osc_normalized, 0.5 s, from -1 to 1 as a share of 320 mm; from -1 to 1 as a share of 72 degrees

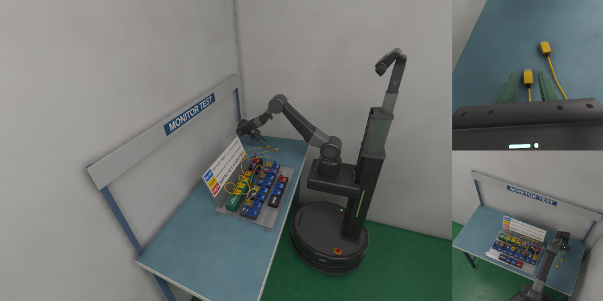R 532 -117 54, -71 -19 -68, -25 97 0, 35. Base. Camera 39 1271 920, 45 -72 -52, -88 -45 -13

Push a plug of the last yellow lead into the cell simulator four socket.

[-0.024, -0.007, -0.065, -0.012, 0.038, 0.000, 0.37, 0.000, 0.000, 0.000]
